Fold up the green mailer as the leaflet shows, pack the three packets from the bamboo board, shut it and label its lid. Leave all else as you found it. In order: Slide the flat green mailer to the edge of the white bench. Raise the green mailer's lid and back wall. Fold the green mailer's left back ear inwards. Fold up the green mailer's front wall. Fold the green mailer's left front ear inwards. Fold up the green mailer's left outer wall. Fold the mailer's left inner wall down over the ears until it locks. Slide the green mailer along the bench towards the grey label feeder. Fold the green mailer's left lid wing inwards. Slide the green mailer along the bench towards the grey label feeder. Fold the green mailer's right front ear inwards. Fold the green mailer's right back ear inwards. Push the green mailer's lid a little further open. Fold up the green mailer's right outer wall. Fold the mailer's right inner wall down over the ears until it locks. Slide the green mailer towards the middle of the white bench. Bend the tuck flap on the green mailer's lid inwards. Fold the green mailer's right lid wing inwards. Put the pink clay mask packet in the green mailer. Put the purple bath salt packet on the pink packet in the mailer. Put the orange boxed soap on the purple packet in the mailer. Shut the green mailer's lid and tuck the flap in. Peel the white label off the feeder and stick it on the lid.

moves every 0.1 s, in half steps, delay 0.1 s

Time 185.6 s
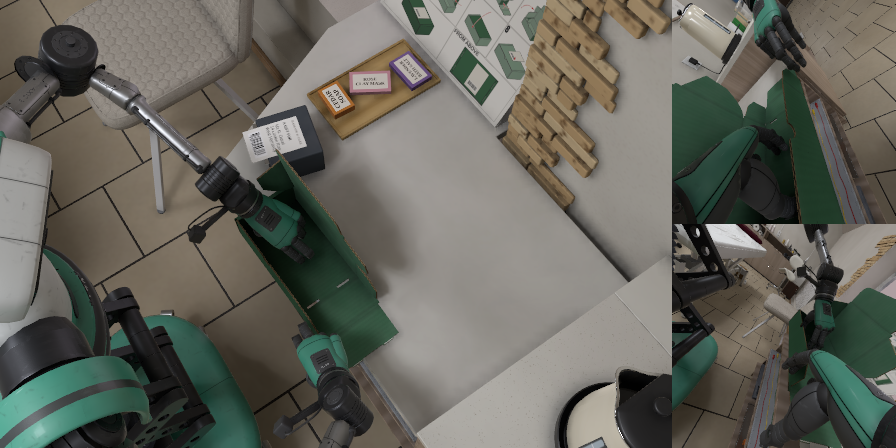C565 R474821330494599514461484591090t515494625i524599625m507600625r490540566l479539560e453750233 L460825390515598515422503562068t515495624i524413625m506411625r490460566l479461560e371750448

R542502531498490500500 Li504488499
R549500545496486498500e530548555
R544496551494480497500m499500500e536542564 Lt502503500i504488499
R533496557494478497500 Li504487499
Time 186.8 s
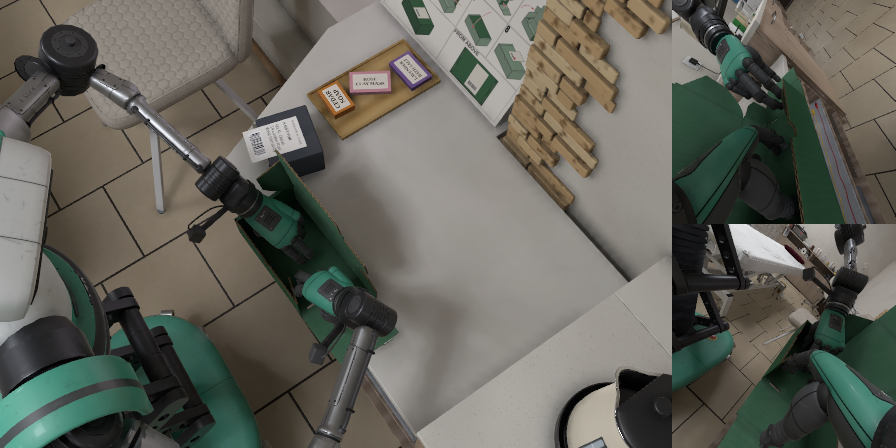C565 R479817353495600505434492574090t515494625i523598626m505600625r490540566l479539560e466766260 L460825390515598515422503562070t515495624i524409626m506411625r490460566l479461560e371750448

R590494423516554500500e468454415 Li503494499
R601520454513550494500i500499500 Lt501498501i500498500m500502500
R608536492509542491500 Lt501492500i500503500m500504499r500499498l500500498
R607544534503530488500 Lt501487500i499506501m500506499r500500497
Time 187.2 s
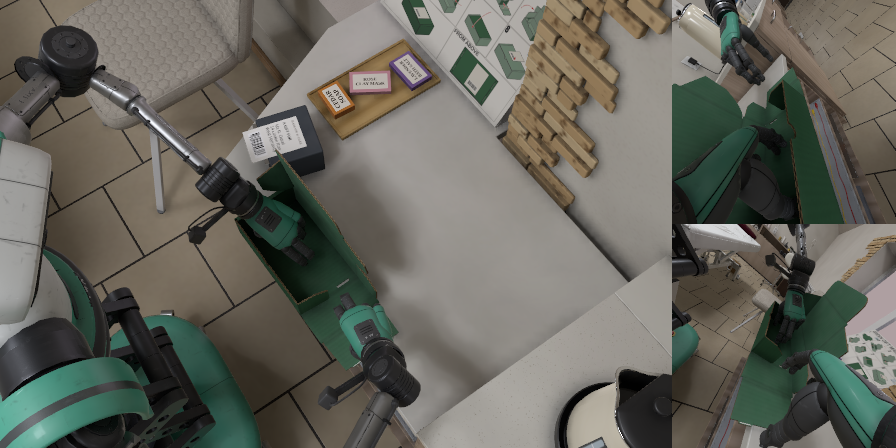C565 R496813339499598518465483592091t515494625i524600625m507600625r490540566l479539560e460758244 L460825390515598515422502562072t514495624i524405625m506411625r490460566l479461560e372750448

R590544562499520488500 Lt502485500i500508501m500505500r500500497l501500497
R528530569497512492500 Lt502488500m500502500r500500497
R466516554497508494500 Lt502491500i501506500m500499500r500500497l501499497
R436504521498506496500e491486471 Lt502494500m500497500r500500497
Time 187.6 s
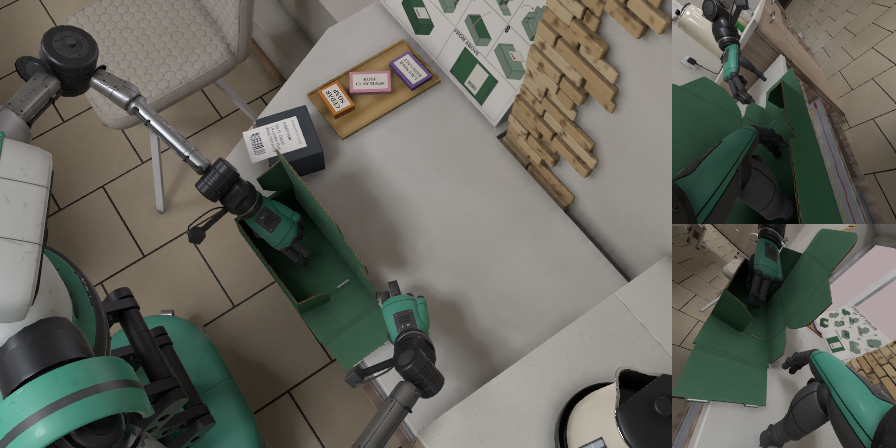C565 R512821349508598518480484597090t515494625i524599625m507600625r490540566l479539560e463765255 L460825390515598515422502562068t513494624i523405625m506417625r490460563l479461557e372750448

R431500492500508498500 Lt502496500i501505500m500496500r500500497l500500498
R428500488500510500500 Lt502497500r500499499l499499499
R428502502498512502500i500501500 Lt502498500i501504501
R436500523498512502500 Li501503501m500499500r500499502l500500502
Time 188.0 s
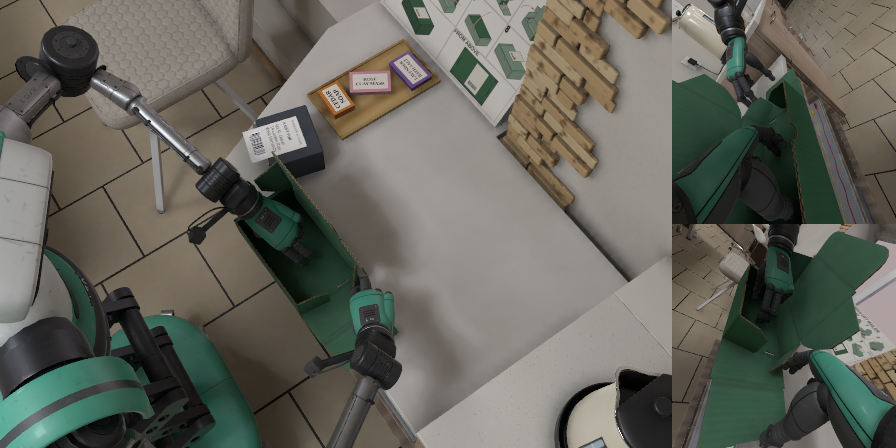C565 R498821350512598516486485598090t515494625i523599625m507600625r490540566l479539560e460761247 L460826390515598515422503562070t513495624i523406624m506413625r490460559l479460554e372750448

R446500542498512500500 Lt502499501m500499501r500500503
R461500561498512500500i501501500 Ll501501503
R479496559498510502500t500502500i501497500m500498500 Lm500499500r500500502
R509480505507498511500t500508500i500490500m500493500e494508499 Lr500500502
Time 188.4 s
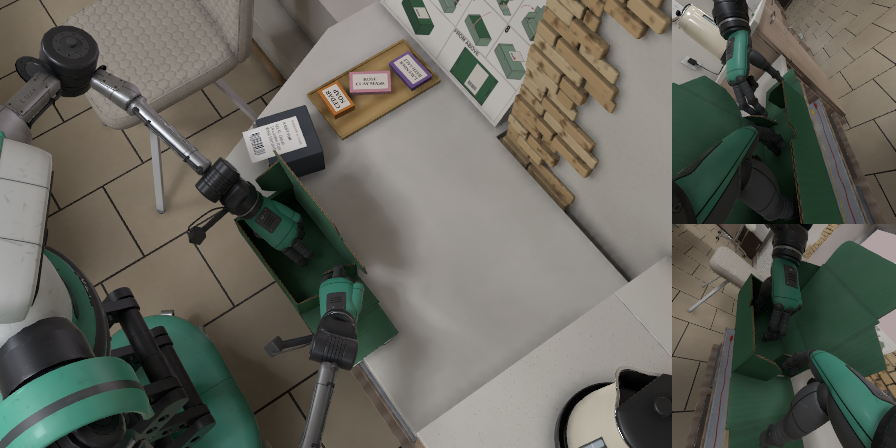C565 R486821358513598514496487599090t515494625i523599625m506598625r490540566l479539560e460764248 L460825390515598515422502562071t513495624i523406625m506412626r490459562l479460556e372750448

R536462444518484518500t500511500i500487500m500488500e473490455 Ll500500501
R531466418533480520500t500510500i500495500e455492437 Lt502498500i501503501m500501500
R507482423545480521500t500503500i500495500m500495500e447500442 Lt502496500i501504501r500500499l500500499
R482496434548484517500t500503500m500498500 Lr500500498
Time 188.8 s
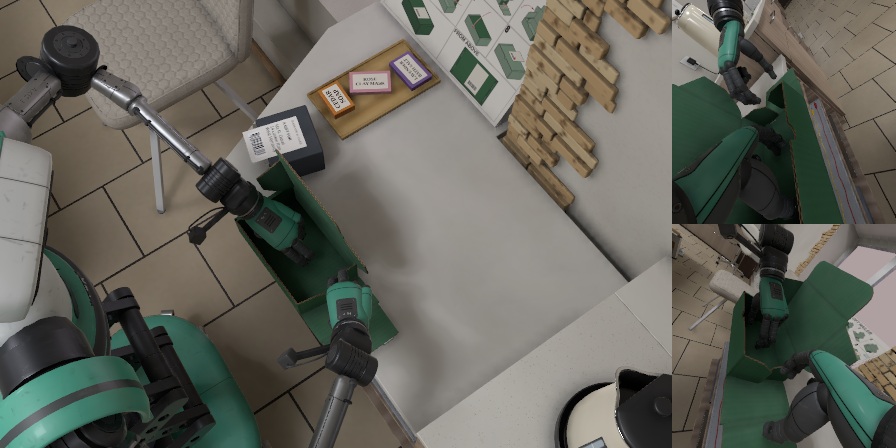C565 R488815351501596527490474596068t515505625i524588625m506588625r490540566l479539560e456764243 L460825390515598515422502562071t513495624i523406625m506412625r490459564l479460558e372750448

R461504440548492511500t500503500m500498500r500500499 Ll500500498
R447510444547498509500t500499500m500499500r499500500 Lt502498501i501503501
R450522449547510505500t500502500i500498500m500498500e391550466 Lm500499500
R458538452547526503500t500501500i500500501m500501500e352588491 Lt502499500r500500501l500500501
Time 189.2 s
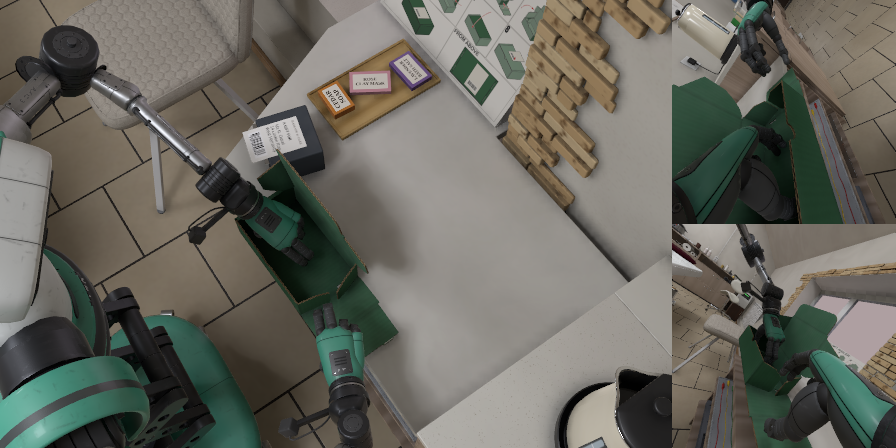C565 R479814339490581558487441580063t515507625i524585625m506585625r490540566l479539560e441765231 L460825390515598515422502562071t513495624i523406625m506412625r490459562l479460556e372750448

R471564457542536501500i500501500m500501500e334604527 Lt502498500
R480586464538538502500i500501500m500501500r501500500e354596557 Lt502494500i501505500m500502500
R485580476530532501500e402566558 Lr499499498l501499498
R493546489e455530531 Lt502496501i501505501m500501500
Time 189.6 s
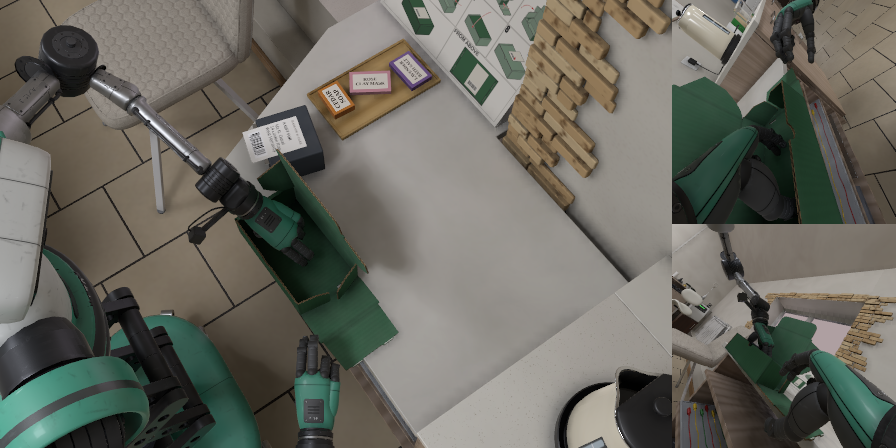C565 R472825331506558581503419558063t515508625i524585626m506586625r490540566l478539560e410785235 L460825390515598515422503562071t513495624i523406625m506412625r490459563l478460557e372750448

Lt502497501i501504501
Lt502498501m500499500
Lt502499500r500500501l500501501
Lt502498500m500499500l500501502
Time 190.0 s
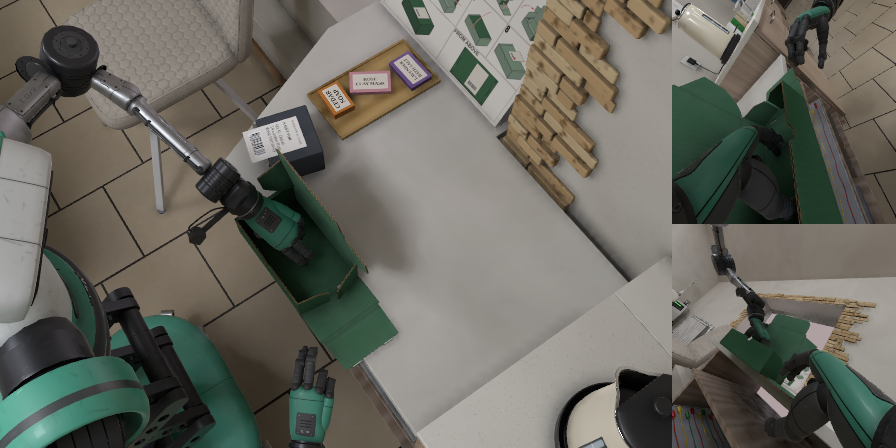C565 R471830329512553584507415553062t515508625i524585626m506586625r490540566l479539560e404788239 L460825390515598515422502562070t513495624i523406625m506413625r490459561l479459555e372750448

Lt502497500
R502502502
Lt502498500
Lr500501501
R502502502 Lt502499500i501503500m500499500
Lt502499501l500500501
R502496504 Lr500500501
R500458516494506503500e477492491 Li501502501
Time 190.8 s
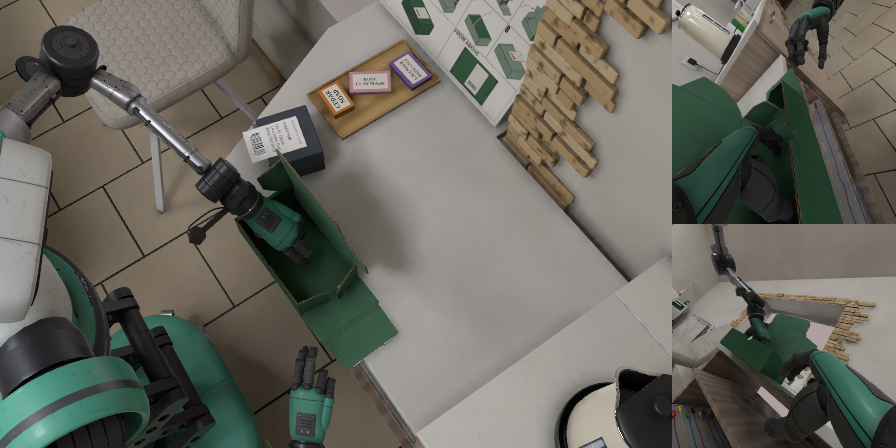C565 R471831329512553584507415553062t515508625i524585626m506586625r490540566l479539560e404788239 L460826390515598515422502562072t513495624i523406624m506412625r490460563l478460557e372750448

R497414530484510504500e474470469 Lr500500501l501500501
R497394547478512504500e502452451 Lt502499500r500500501
R501396560478512504500e546440444 Lt502498500i501503501
R503412578480516504500e591440453 Lt502497500i501504501m500501500r500500499l500500499
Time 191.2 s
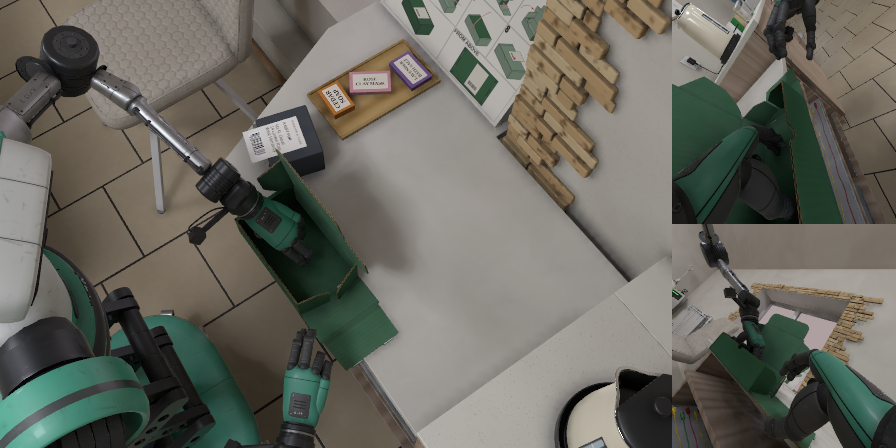C565 R471816335515562577512421560062t515508625i524585626m506586625r490540566l479539560e402783233 L460825390515598515422502562071t513495624i523405625m506411625r490460564l479461558e372750447

R505430592485518506500 Lr500500498
R505454582490514503500 Lt502498500
R509474563494510501500 Li501503500
R512484551496508502500 Lt502499500m500499500
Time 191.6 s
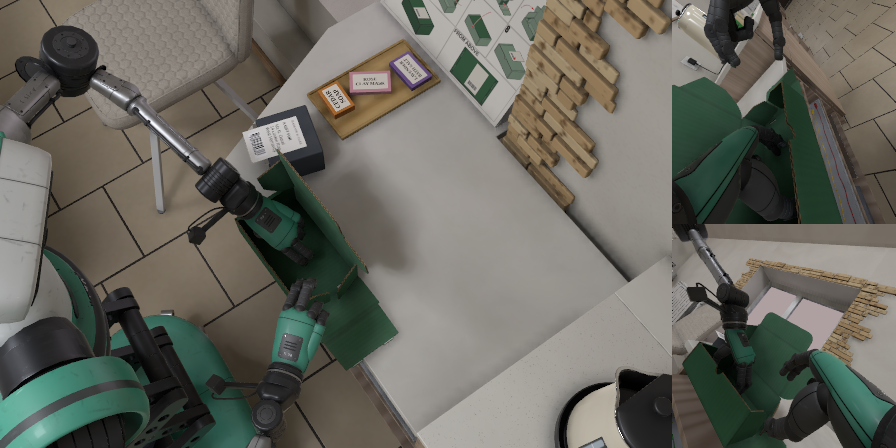C565 R471801352520571568522429568062t515508625i524585626m506586625r490540566l479539560e428768227 L460825390515598515422502562071t513495624i523406625m506412625r490459563l478461557e372750448

R513486547496508502500 Lt502499501r500500501
R518488550496510500500 Li501503501l501500501
R525486560494512501500 Lt502499501
R530486567492512503500 Lr500500501
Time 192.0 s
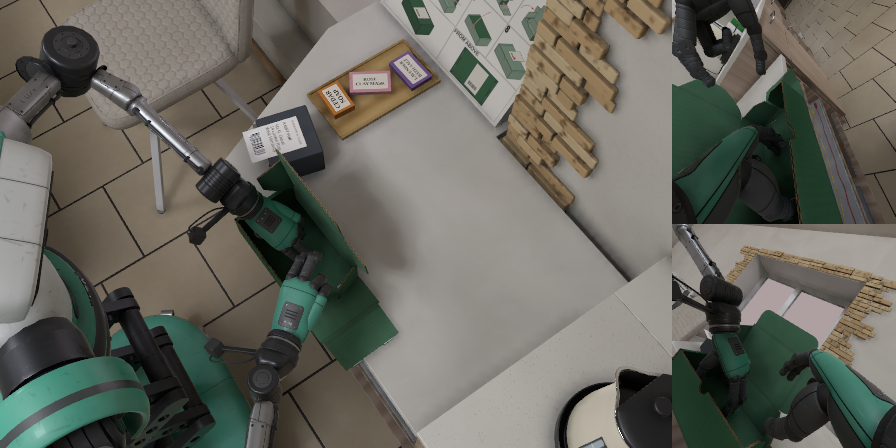C565 R474797363524573564527431567062t515508625i524585626m506586625r490540566l479539560e447763233 L460826390515598515422502562072t513495624i523406624m506412625r490460563l479461557e372750448

R533490563492508503500
R538494552494506501500e546498553 Lt502498500
R541498544496504500500e556468548 Li501503501m500501500
R545502537494502503500e562442545 Lr500500499l500500499
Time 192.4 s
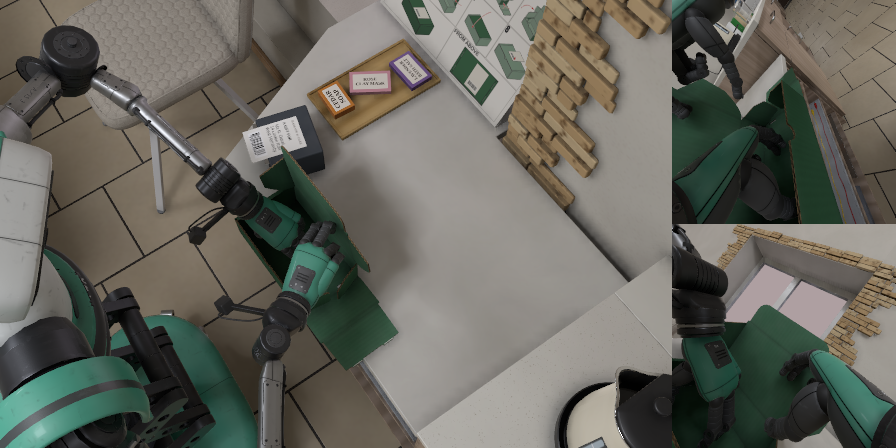C565 R481795375528576559533435568062t515508625i524585626m506585625r490540566l479539560e458765246 L460825390515598515422502562071t513495624i523406625m506411625r490460564l479461558e372750448

R548506533493500505500e558432546
R550510531493500505500e552430548 Lm500499500
R543510525494500503500e537444542 Lt502499500
R528506513 Li501503500r500500501l500500501
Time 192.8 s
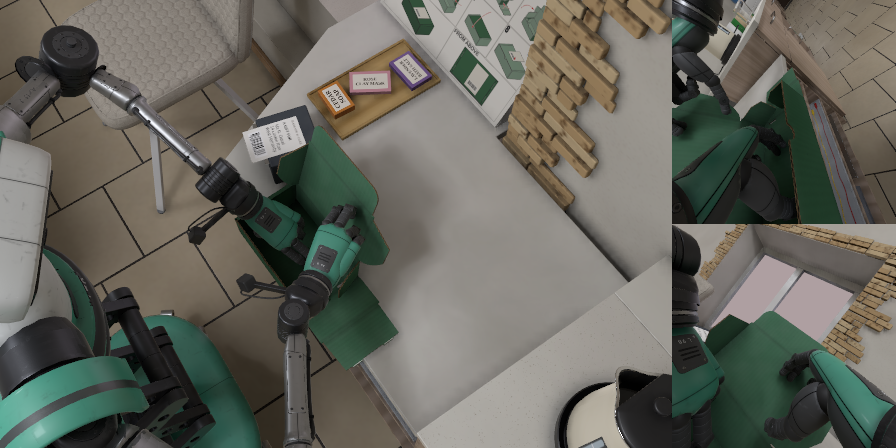C565 R490795382526579556535438571062t515508625i524585626m506584625r490540566l479539560e470752256 L460825390515598515422503562071t513495624i523406625m506412625r490460563l479461557e372750448

R499500492500500498500
R462496466506498497500m499503501 Lt502500501
R441494440510494497500m499502500
R435500421514488496500
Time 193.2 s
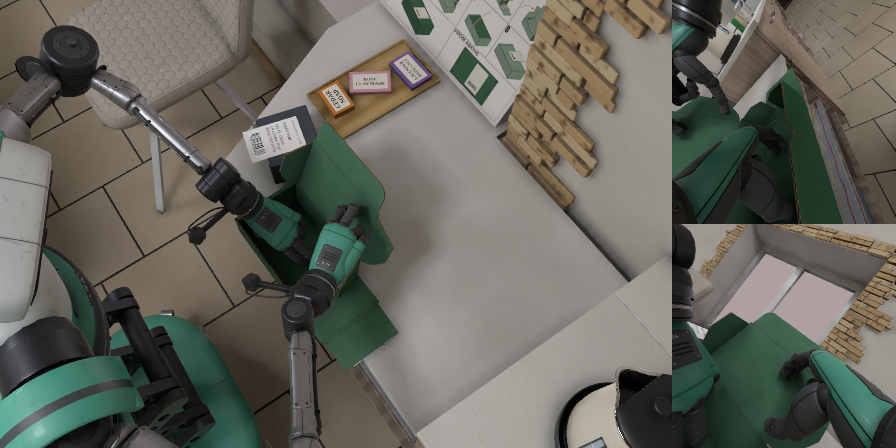C565 R489795380527578556534437570062t515508625i524585626m506585625r490540566l479539560e470749255 L460826390515598515422502562072t513495624i523406625m506411625r490460564l478461558e372750447

R444510414514484496500m501500500 Li501502501
R460522418512484497500m500499500 Lr500500501
R471528423510486497500m500499500
R479534424508486499500 Lt503499500
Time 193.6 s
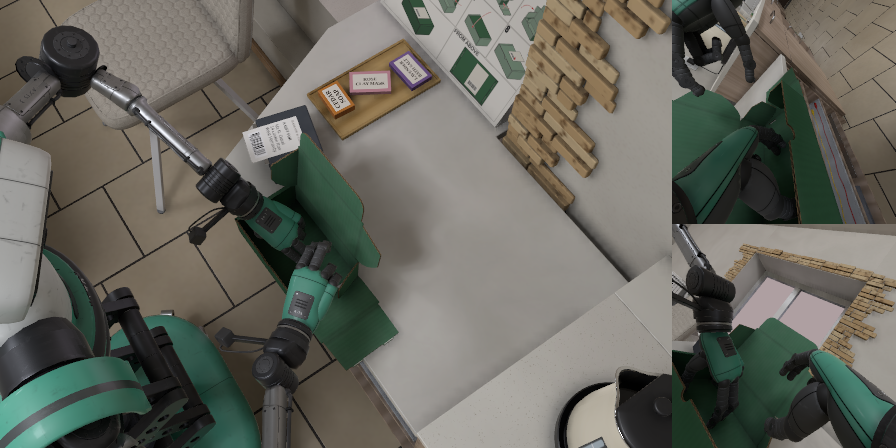C565 R477796363524571566525430567063t515508625i524585626m506586625r490540566l479539560e458748237 L460825390515598515422502562072t513495624i523406625m506411625r490460564l478461558e372750447

R483540423508484499500 Lt503497500i501503500m500501500r500500499
R487546423508484499500 Lr500500498l501500499
R489562423512484499500 Lt502498501i501503501
R491586423518484498500
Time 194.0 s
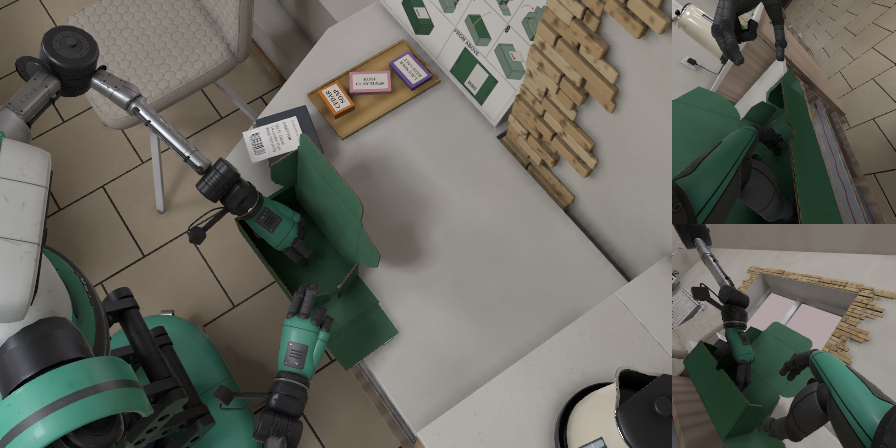C565 R473804346519567572517426565062t515508625i524585626m506586625r490540566l479539560e451742229 L460826390515598515422502562071t513495624i523405624m506412625r490460564l479461558e372750447

R492608430520486498500 Lt502499501
R497622442520488498500 Lm500499500
R500600462516492498500 Lt503497500i501504500m500501500
R500550484 Lt503494500i501505501m500502500r500499499l500500499
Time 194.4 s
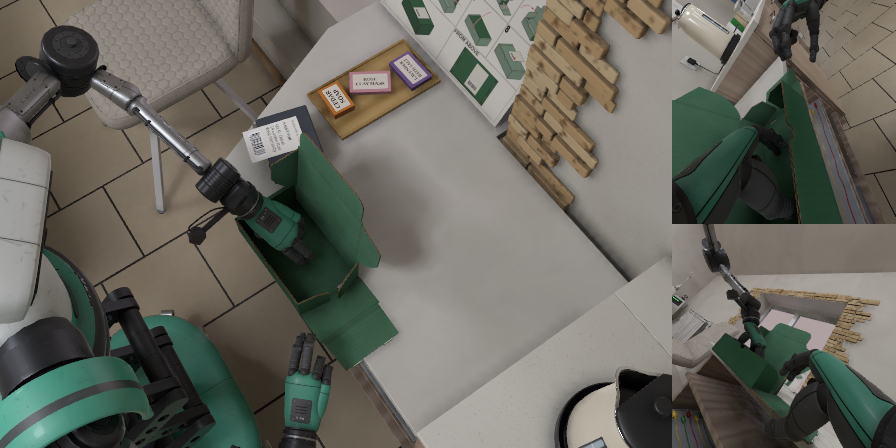C565 R472824331513555582509417555062t515508625i524585626m506586625r490540566l479539560e452751233 L460825390515598515422502562071t513495624i523406625m506412625r490460563l479461557e372750447

R500514498500498500500 Lt503493500i501505501r500500497l500500498
Lt503494501m500501500r500500497
Lt502496501i501504501m500499500r500499498l500499498
R505526506 Lt502498500r500499500l500499500
